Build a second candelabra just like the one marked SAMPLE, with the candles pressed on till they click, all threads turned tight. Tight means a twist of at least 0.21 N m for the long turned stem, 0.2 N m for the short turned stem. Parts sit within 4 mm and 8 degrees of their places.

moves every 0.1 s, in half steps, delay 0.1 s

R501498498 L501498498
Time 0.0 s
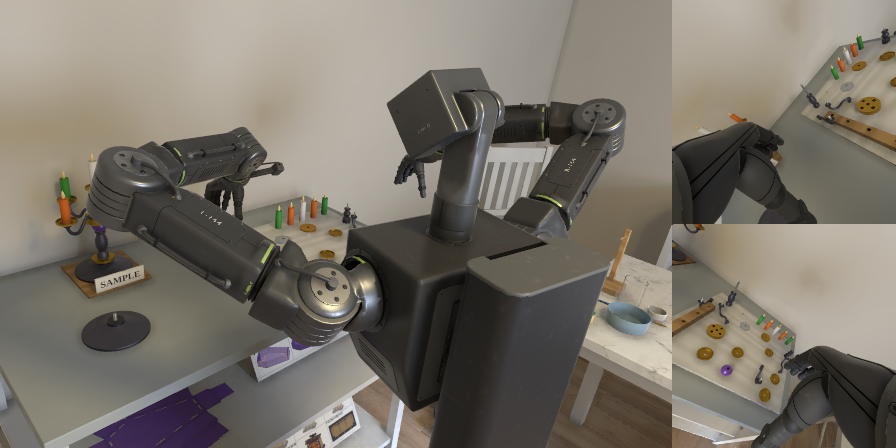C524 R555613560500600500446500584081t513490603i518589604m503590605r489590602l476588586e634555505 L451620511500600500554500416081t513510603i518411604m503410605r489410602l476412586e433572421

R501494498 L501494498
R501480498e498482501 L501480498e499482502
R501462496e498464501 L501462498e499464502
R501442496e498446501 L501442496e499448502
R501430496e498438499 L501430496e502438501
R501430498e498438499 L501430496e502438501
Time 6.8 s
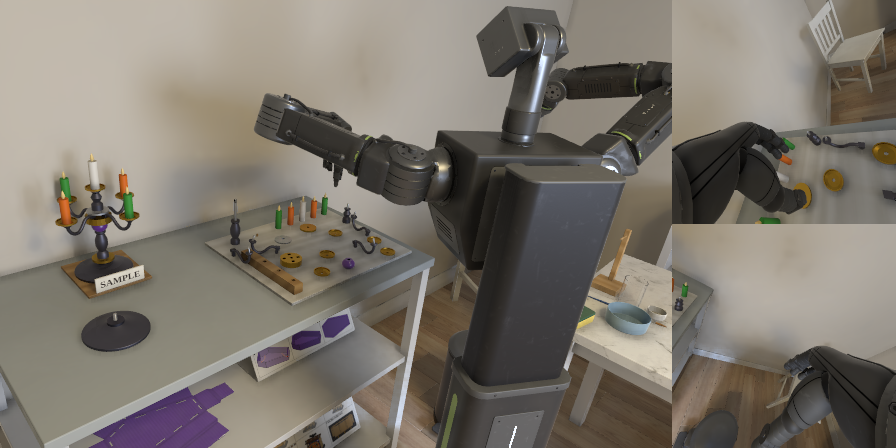C524 R638592621500600500475500597081t513490603i518589604m503590605r489590602l476588586e696534544 L509635617500600499491499400052t513491604i520427606m505427605r492466555l482467550e475569529

L443644536502540501500
L440642538504538501500
L438636539504536501500
L438622537504530501500
L443602534502524499500
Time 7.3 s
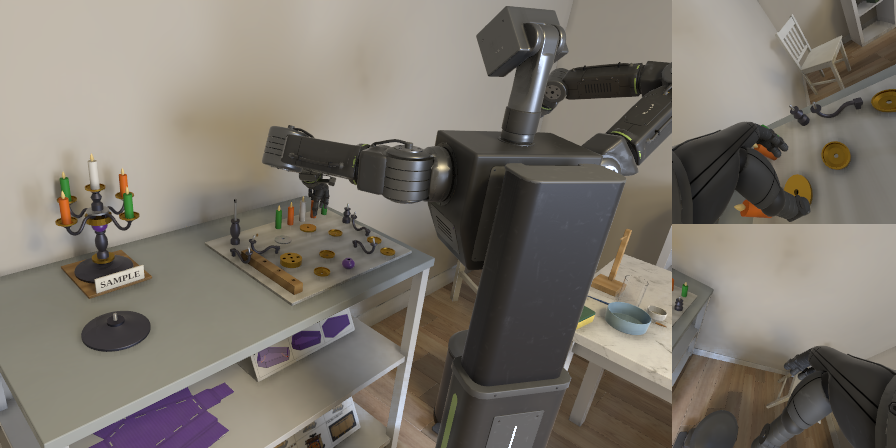C524 R638592621500600500475500597081t513490603i518589604m503590605r489590602l476588586e696534544 L498662625500600499465499406060t513497604i520424606m505425605r492466556l482467550e478588535

L461570521502516499500
L479540509
hold
hold
hold
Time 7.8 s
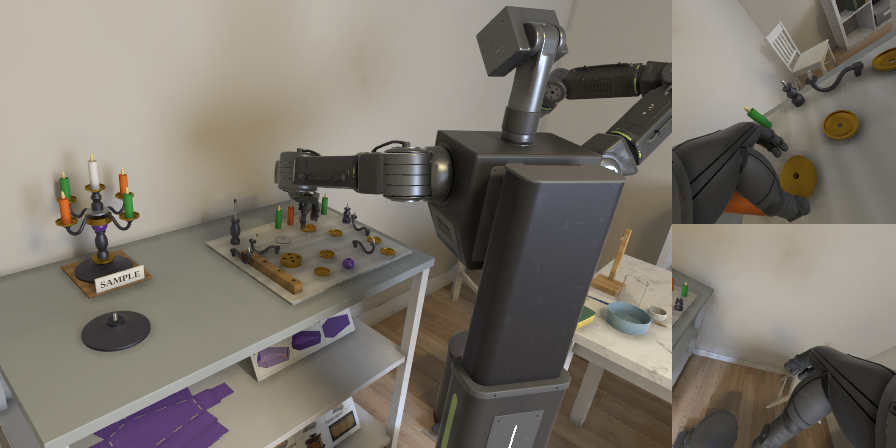C524 R638592621500600500475500597081t513490603i518589604m503590605r489590602l476588586e696534544 L491674629500600500457500410060t513497604i520424606m505425605r492466556l482467550e486602540

hold
L500508500
L498518499
L498522499
L499520498t500496500i500501500m500503500
L501514498t500493500i500504500m500505500
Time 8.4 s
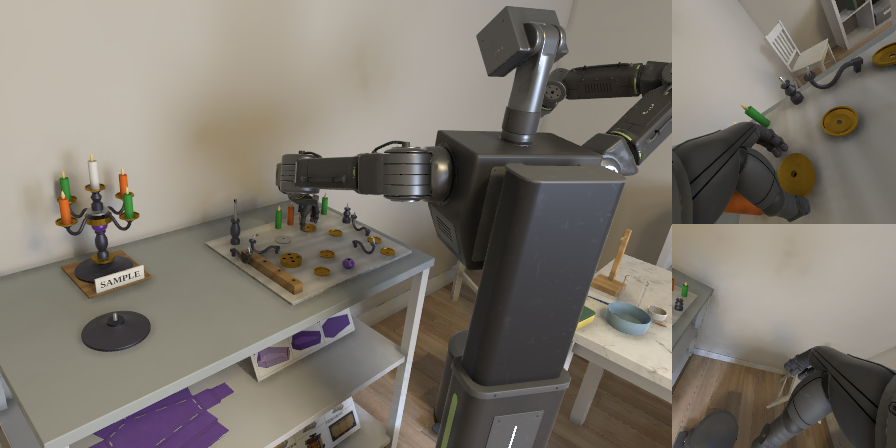C524 R638592621500600500475500597081t513490603i518589604m503590605r489590602l476588586e696534544 L491676629500600500457500410060t513497604i520424606m505425605r492466556l482467550e487604541

Lm500505500
Lt500494500i500504500m500505500
L501500498t500501500i500504500m500505500
L501500498499500502500i500504500m500500501
Lt500496500i500500499m500501500r500500499
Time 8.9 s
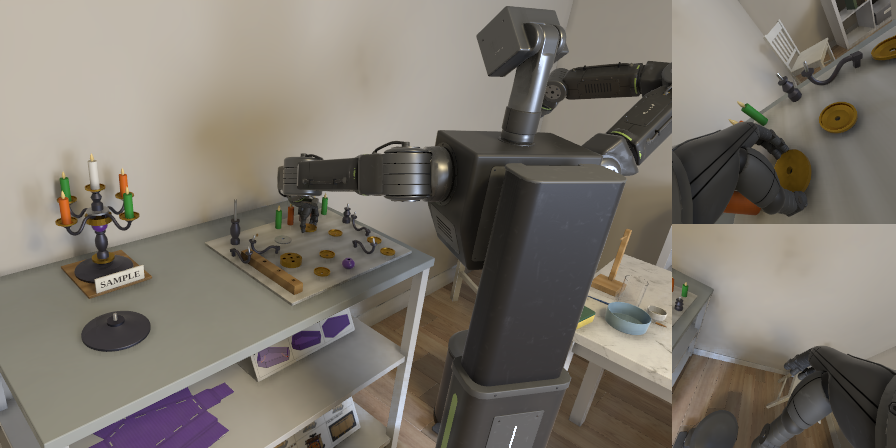C524 R638592621500600500475500597081t513490603i518589604m503590605r489590602l476588586e696534544 L491678629500600500457500410050t513491604i520428606m505429605r492466556l482467550e489605542

Lt501487499i500501499m500503499r500500498l500500499
Lt501480498i500505500m500507499r500500497l500500498
L499492496t501480497i499508500m500509498
L499478496500498500500t501481497i499510499m500511498r500500497l501500498
L492452485500494500500l501500498e465458482
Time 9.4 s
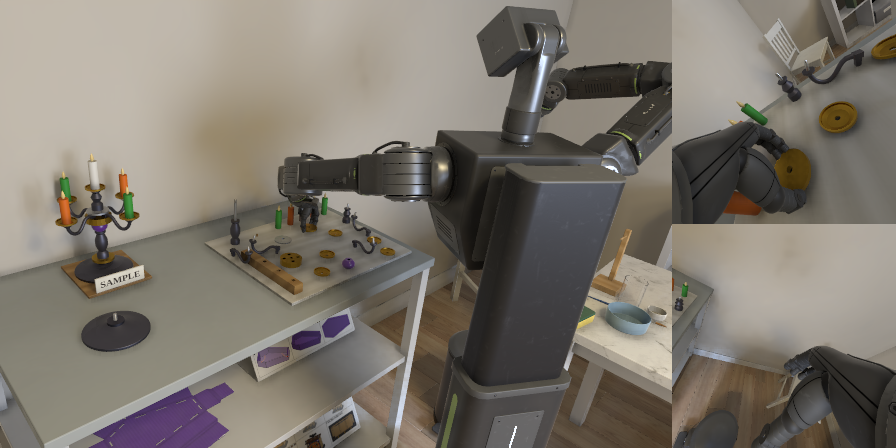C524 R638592621500600500475500597081t513490603i518589604m503590605r489590602l476588586e696534544 L491678629500600500457500410047t513489604i520429605m505430605r492466553l482467548e489605542

L483426471500488500500i499510499r500500498
L464416443500482500500r500500498l500500498
L447418413501478498500
L434434393501474498500r500500498l500500498
L425448380501472498500
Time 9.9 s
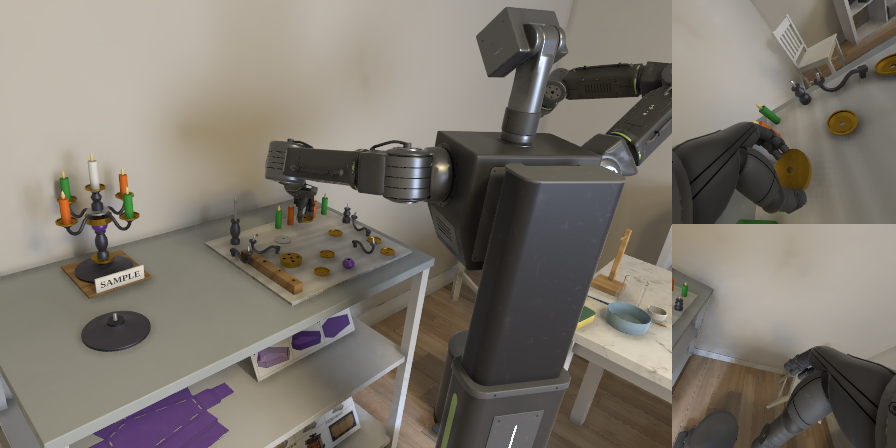C524 R638592621500600500475500597081t513490603i518589604m503590605r489590602l476588586e696535544 L487666623499600500464500407047t513489604i520430605m505430605r492467550l483467545e477594533

L422462375501470498500e440452376
L420470375498468499500r500499499l500499499
L420478373498468499500
L419484372498466499500
L419488372500466500500
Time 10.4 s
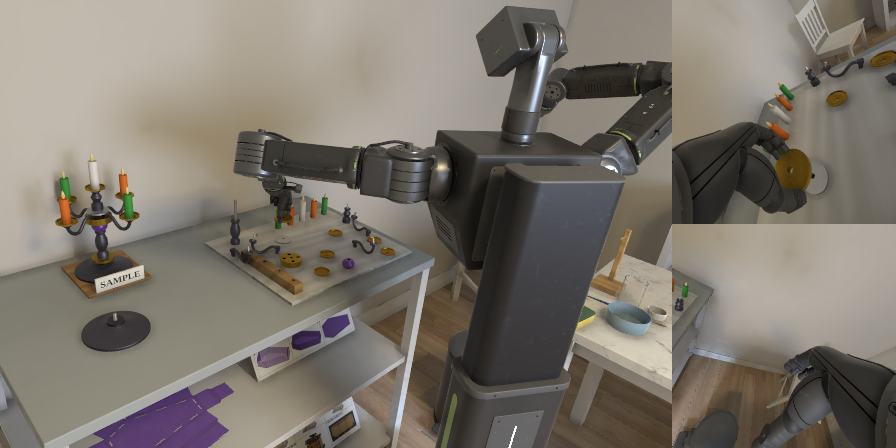C524 R638592621500600500475500597081t513490603i518589604m503590605r489590602l476588586e696534544 L471659600499600500483500401047t513489604i520430605m505430605r492466548l482466544e465585509

L417490372500464500500t500481497r499499499l500499499
L417494372500464500500
L417496372500464500500
L419500372498462499500
L419502372498462499500
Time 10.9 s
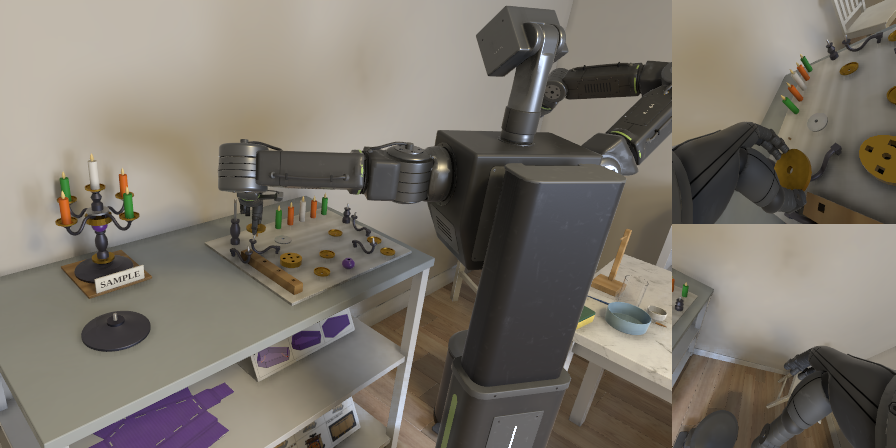C524 R638592621500600500475500597081t513490603i518589604m503590605r489590602l476588586e696534544 L456657578500600501505501400047t513489604i520430605m505430605r491465548l482465543e463584484

L419504372498462499500t501481497r500499499e525506401
L418504374500464500500
L418504374500464500500
L420506375500464500500
L419508372500464500500
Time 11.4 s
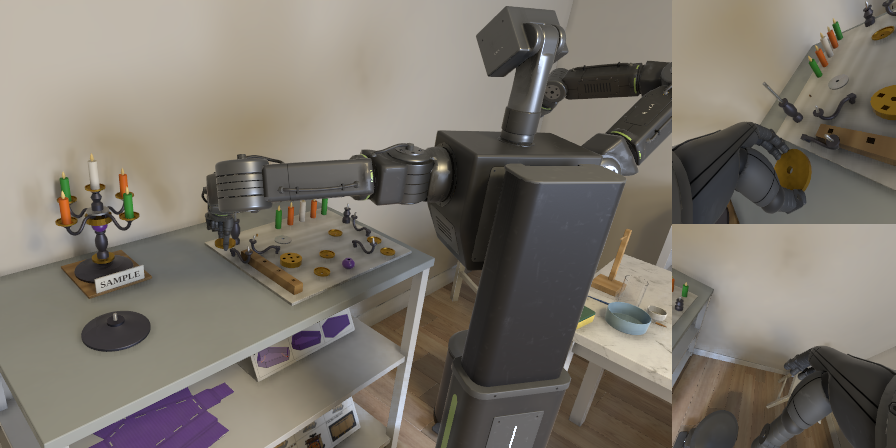C524 R638592621500600500475500597081t513490603i518589604m503590605r489590602l476588586e695534544 L440658554500600500530500404047t512489604i520430605m505430605r491464547l482465543e467585464

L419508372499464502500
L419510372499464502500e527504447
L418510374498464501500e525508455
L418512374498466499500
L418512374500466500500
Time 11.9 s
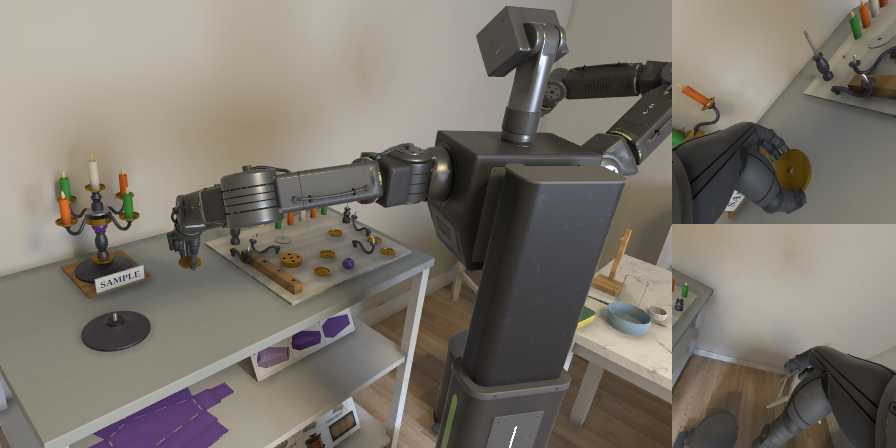C524 R638592621500600500475500597081t513490603i518589604m503590605r489590602l476588586e695534545 L422660527500600500554500416047t512489604i520430605m505430605r491464547l482465542e473585452

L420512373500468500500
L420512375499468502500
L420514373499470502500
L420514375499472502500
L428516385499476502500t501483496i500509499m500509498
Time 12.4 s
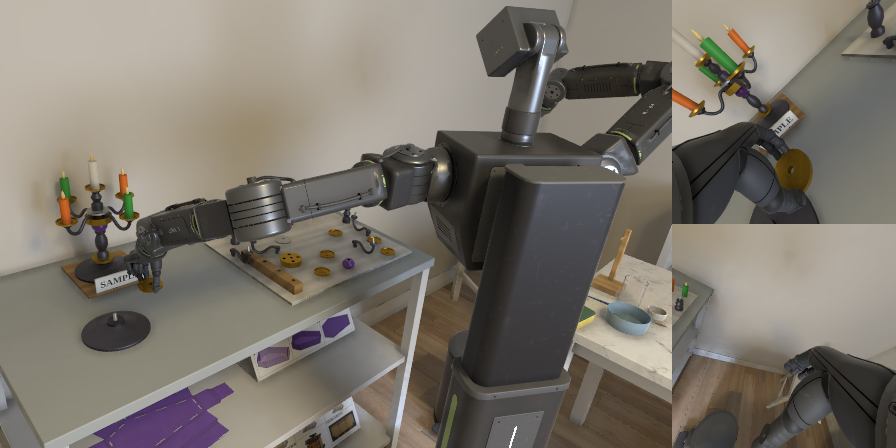C524 R638592621500600500475500597081t513490603i518589604m503590605r489590602l476588586e695534545 L406663503500600500571500429039t512484604i519432605m505434604r491464547l482465542e476588447

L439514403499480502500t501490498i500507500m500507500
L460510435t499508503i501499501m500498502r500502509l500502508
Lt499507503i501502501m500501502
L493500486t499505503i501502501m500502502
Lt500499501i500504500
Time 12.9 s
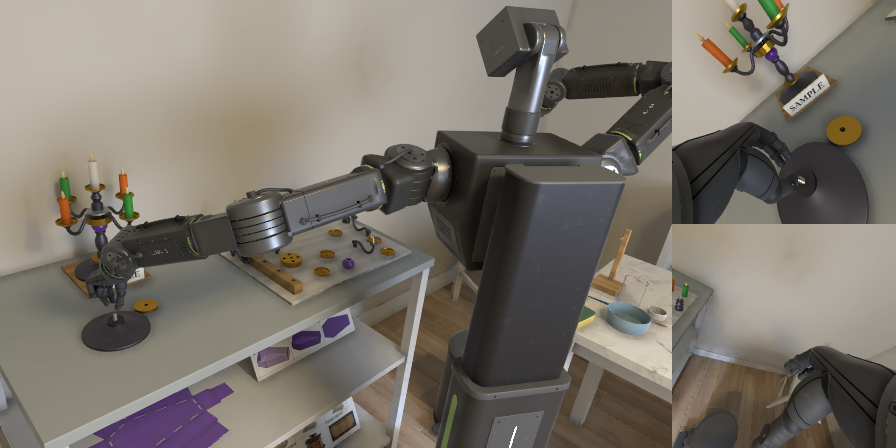C524 R638592621500600500475500597081t513490603i518589604m503590605r489590602l476588586e695534545 L395666486500600501579500438018t513472603i520441605m505442604r492466551l482467546e476594448

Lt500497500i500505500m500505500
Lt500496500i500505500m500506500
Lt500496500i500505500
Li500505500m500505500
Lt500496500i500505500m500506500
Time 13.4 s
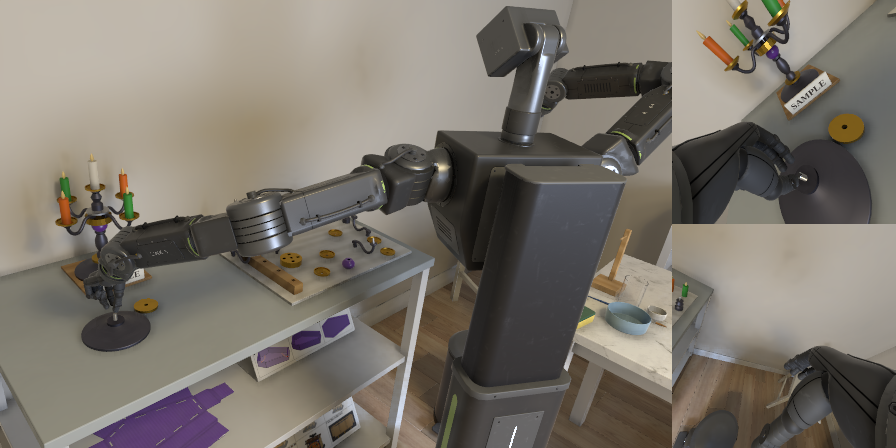C524 R638592621500600500475500597081t513490603i518589604m503590605r489590602l476588586e695534545 L394666485499600500579500439010t513471604i520448605m505449606r491466556l482467550e476594448

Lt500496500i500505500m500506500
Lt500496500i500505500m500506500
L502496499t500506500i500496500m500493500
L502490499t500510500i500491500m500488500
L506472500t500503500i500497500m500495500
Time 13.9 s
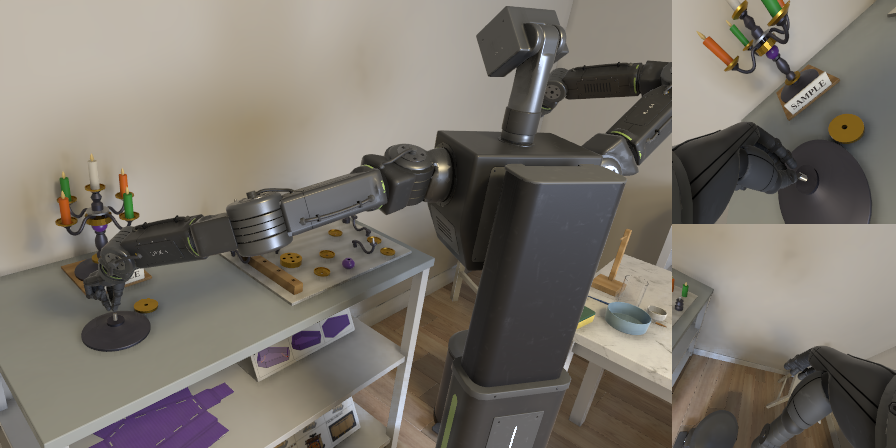C524 R638592621500600500475500597081t513490603i518589604m503590605r489590602l476588586e695534545 L394666485499600500579500439000t513467605i520454606m506455606r491466556l482467550e476594448

L515436500t500505500i500495500m500495500
L527398499t500508500i500492500m500492500
L544372499t500515500i500486500m500486500
L558358499t500516500i500484500m500484500
L570356500t500512500
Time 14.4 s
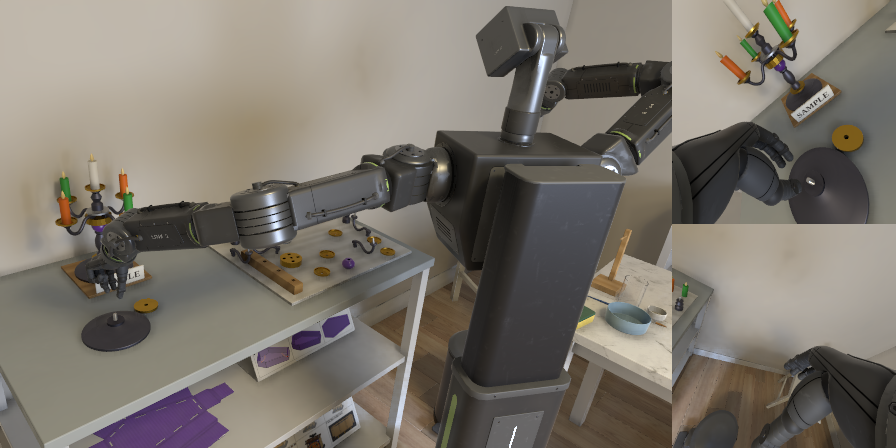C524 R638592621500600500475500597081t513490603i518589604m503590605r489590602l476588586e695534545 L397654485499600500579500439028t513480605i520440606m506440606r491466556l482467550e479586442

L581358501
L587362501
L593364502
L597368501e571450453
L601370502
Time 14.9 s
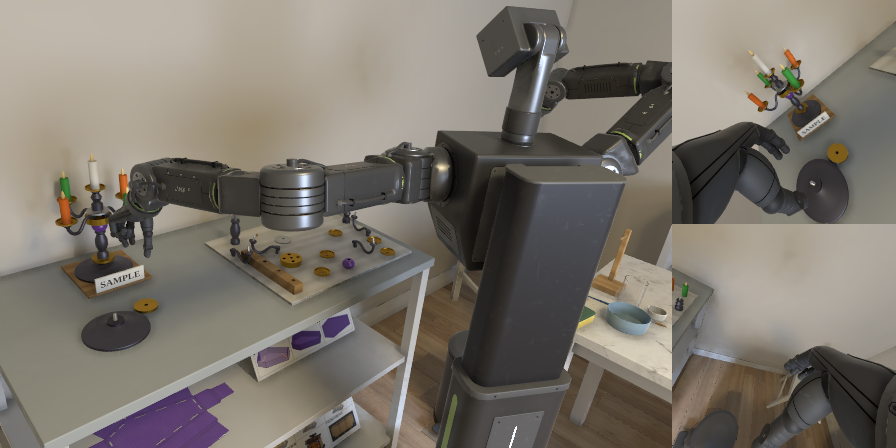C524 R638592621500600500475500597081t513490603i518589604m503590605r489590602l476588586e695534545 L412627486499600500579501439050t513492605i520430606m506429606r491466556l482467550e491572430

L603374501
L601380502e567468468
L593392502e555492471
L576414502e537512479
L550446499501500496500e518522486
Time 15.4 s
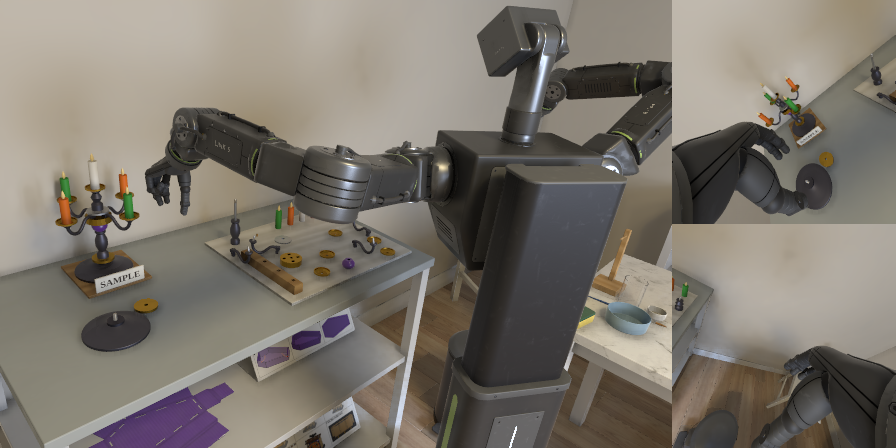C524 R638592621500600500475500597081t513490603i518589604m503590605r489590602l476588586e695534545 L429605486498600500579501439050t513492605i520429606m506429606r491466556l482467550e505565423

Le506518493
L511490499
hold
hold
hold
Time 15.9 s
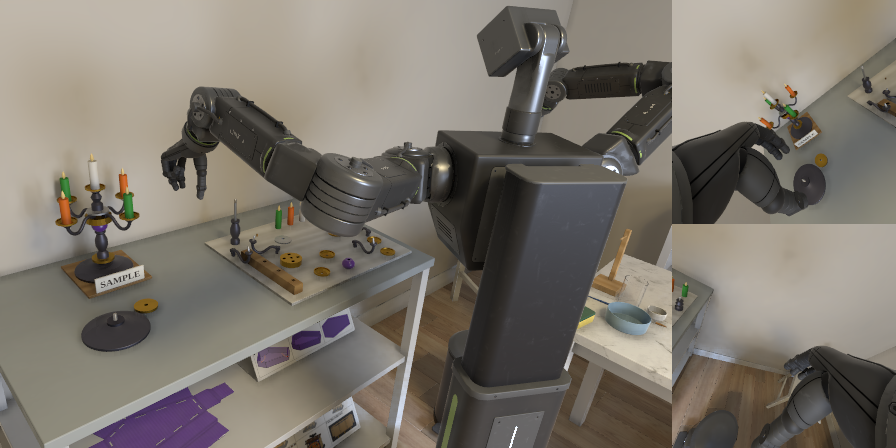C524 R638592621500600500475500597081t513490603i518589604m503590605r489590602l476588586e695534545 L437596486500600500579500439050t513492605i520429606m506429606r491466556l482467550e507567421

hold
hold
L501498498
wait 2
L493504504t500504500i500496500m500497500
L485514510t500505500i500495500m500495500e479518507
L472546519500496500500e468534510
L462580525e461542514
L454608531500494500500
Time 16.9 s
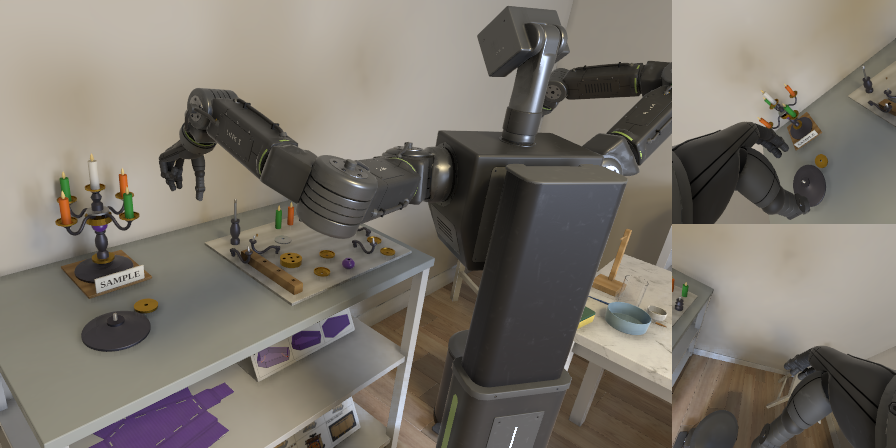C524 R638592621500600500475500597081t513490603i518589604m503590605r489590602l476588586e695534545 L435597487500600500579500439058t513496605i520426606m506426606r491466556l482467550e505569422

L452624533500492500500
L452630533499492502500
L454634533499490502500
L454634531499492502500
L454634531499490502500
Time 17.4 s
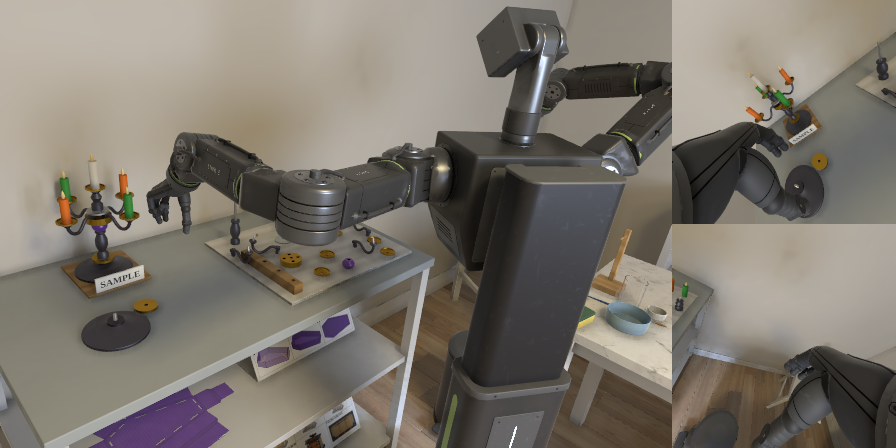C524 R638592621500600500475500597081t513490603i518589604m503590605r489590602l476588586e695535545 L426619493501600500582500443060t513497605i520425606m506424606r491466556l482467550e496575426

L452634533501490502500
L452634533501490502500
L450634532499492502500
L449632534500492500500
L447630535500492500500
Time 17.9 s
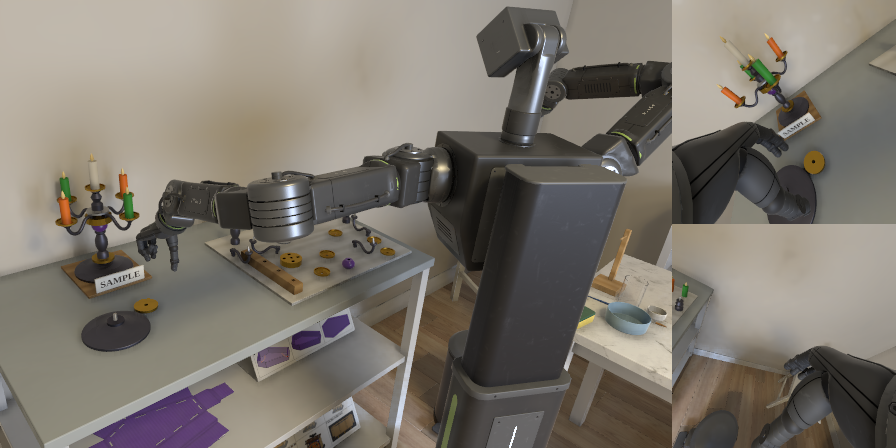C524 R638592621500600500475500597081t513490603i518589604m503590605r489590602l476588586e695535545 L416648500500600500586500448060t513497605i520425606m506424606r491466556l482467550e484581436

L446628537500492500500e435534594
L445612535499492502500e437524603
L450590532e442510607
L463556523
hold
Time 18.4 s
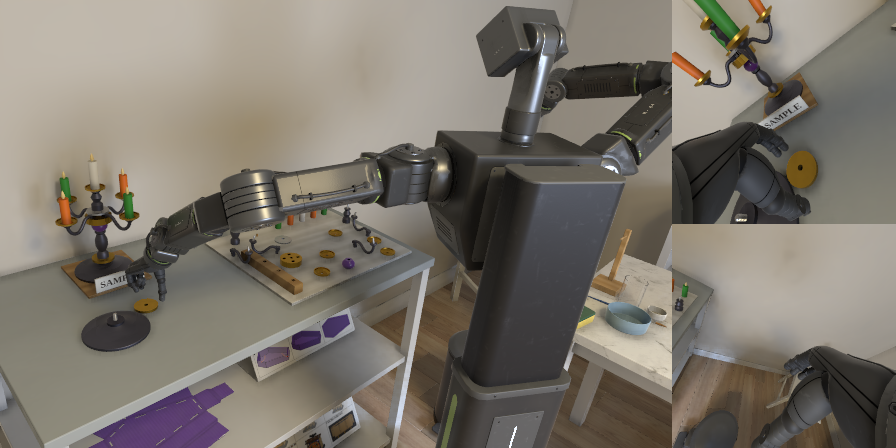C524 R638592621500600500475500597081t513490603i518589604m503590605r489590602l476588586e695534545 L406670507501600500588499452060t513497605i520425606m506424606r491466556l482467550e471586454

hold
hold
hold
hold
L498510499
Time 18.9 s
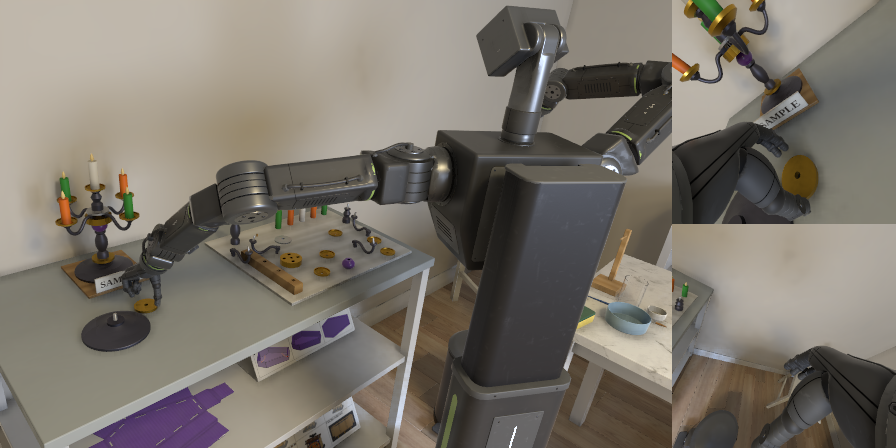C524 R638592621500600500475500597081t513490603i518589604m503590605r489590602l476588586e695534544 L403675509500600500588500453060t513497605i520425606m506424606r491466556l482467550e468586460

L499522498499500502500
L501528498e488498530
L501526498t500498500i500502500m500503500e490498530
L502518499t500496500i500504500m500505500e492498523
L502510499e493498517
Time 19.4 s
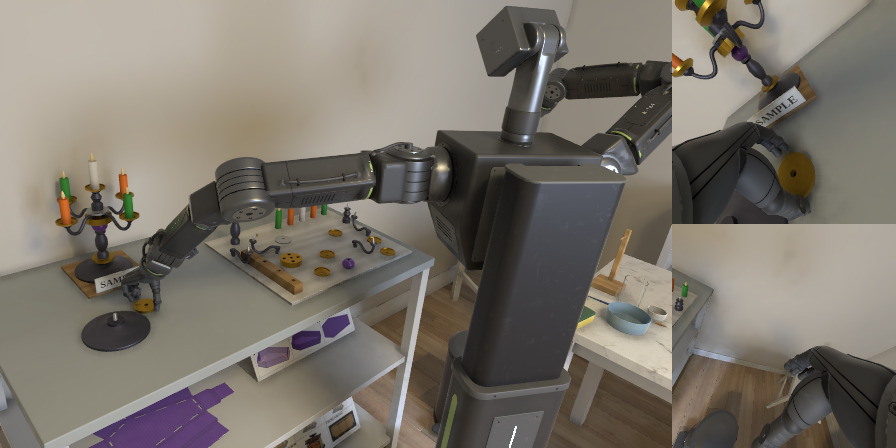C524 R638592621500600500475500597081t513490603i518589604m503590605r489590602l476588586e695534545 L402679509500600500588500453060t513497605i520425606m506424606r491466556l482467550e467586464

L502504499t500496500i500504500m500505500
Lt500496500i500504500m500505500
Lt500501500i500504500
Li500505500m500505500
Li500499500m500505500
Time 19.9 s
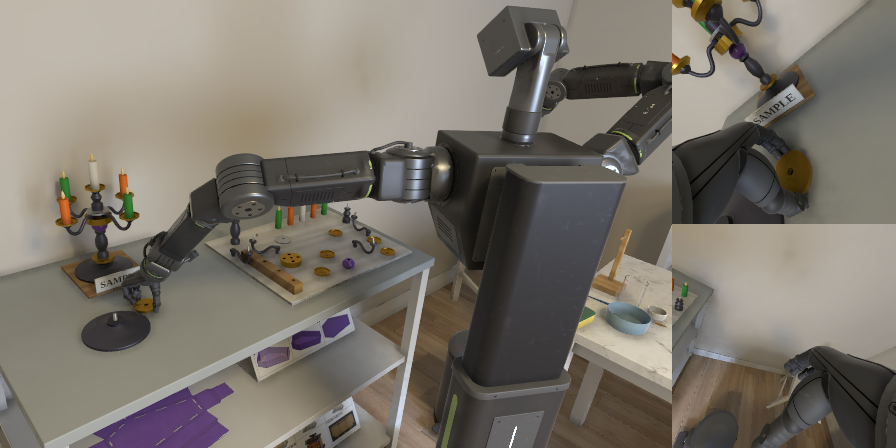C524 R638592621500600500475500597081t513490603i518589604m503590605r489590602l476588586e695534545 L402680509499600500588501453051t513493605i520430606m506429605r491466556l482467550e466585466

L503500497m500505500
L503486497m500505500
L501466496i499500500m499500500
L499446489t500492500i499504500m500502500r500500499l501500499
L496432476t500485499i499508499m500505498r500500497l501500498
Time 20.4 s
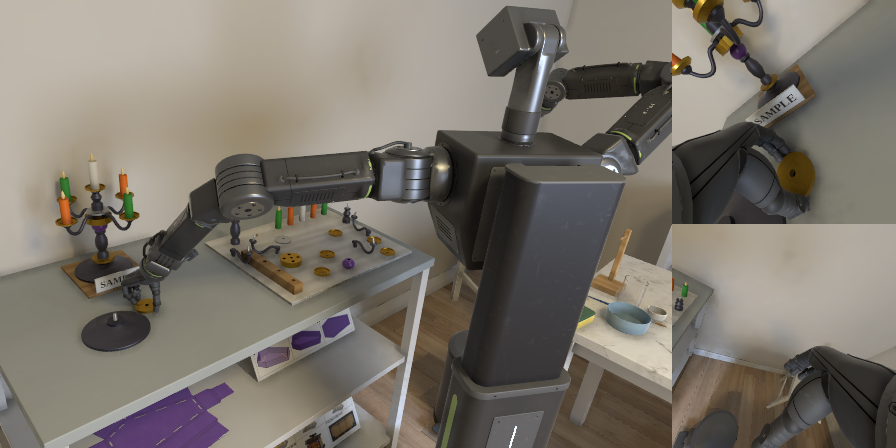C524 R638592621500600500475500597081t513490603i518589604m503590605r489590602l476588586e695534545 L402679509499600500588500453051t513495605i520430606m505433605r491466556l482467550e467585465

L488428451t501481498i500510499m500509498
L480434428t499500500i501501500m500501500r500500501l500500501
L473448408502500501500t500501500i501503500m500503501
L469466398t499499500i500504500m500503501l500500501
L470486405t500496500i500504500
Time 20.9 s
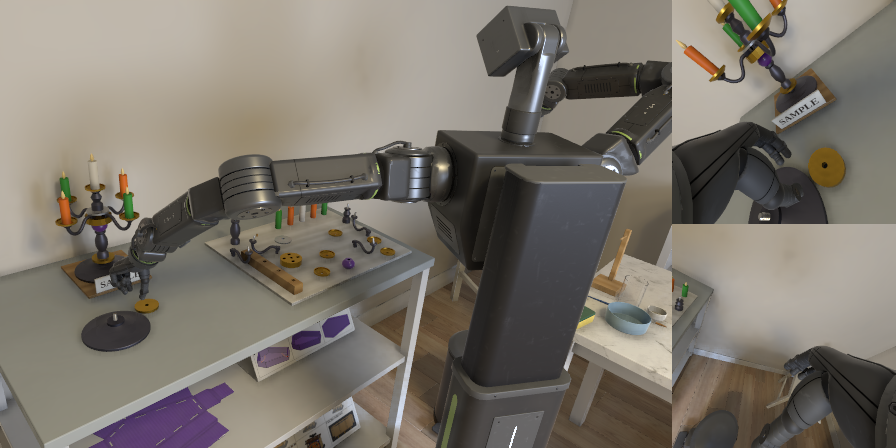C524 R638592621500600500475500597081t513490603i518589604m503590605r489590602l476588586e695534545 L399667500500600500588500453034t513484604i520437605m505438605r492466555l482467550e471581455

L476502421t500496500i500504500m500504500
L486508446500500500500t500497500i500504500m500504500
Lt500497500i500504500m500504500
Lt500497500i500504500m500504500
L501500496t500497500i500504500m500504500
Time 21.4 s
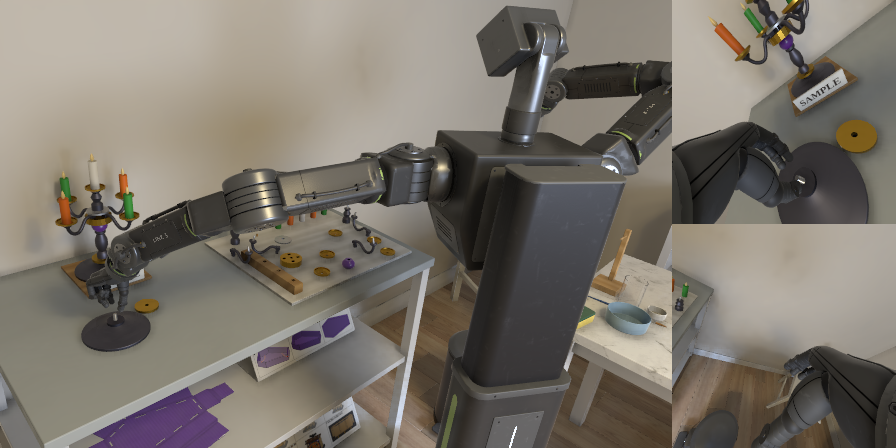C524 R638592621500600500475500597081t513490603i518589604m503590605r489590602l476588586e695534545 L394666486500600501589501453021t513478604i520444605m505445605r492466555l482467550e474585449

Lt500497500i500504500m500504500
Lt500496500i500504500m500505500
Li500504500m500505500
Lt500496500i500504500m500505500
L502498499t500496500i500505500m500505500
